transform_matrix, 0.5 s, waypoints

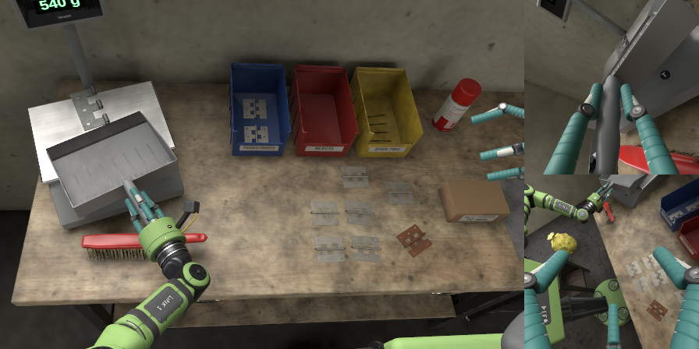R 400 -72 476, 6 80 -60, 99 0 11, 102. L 475 520 164, 85 52 -9, 41 -76 -51, 26. Camera 36 366 1039, 49 -12 -86, -6 -99 11
right matrix: -0.092 0.994 0.064 0.400 0.605 0.005 0.796 -0.072 0.791 0.112 -0.601 0.476; gripper: 0.102
left matrix: 0.328 0.411 0.850 0.475 -0.396 -0.757 0.519 0.520 0.858 -0.507 -0.086 0.164; gripper: 0.026

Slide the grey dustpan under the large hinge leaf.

right matrix: -0.090 0.994 0.062 0.404 0.606 0.005 0.795 -0.069 0.790 0.109 -0.603 0.475
left matrix: 0.368 0.497 0.786 0.495 -0.351 -0.709 0.612 0.499 0.861 -0.501 -0.086 0.162; gripper: 0.000
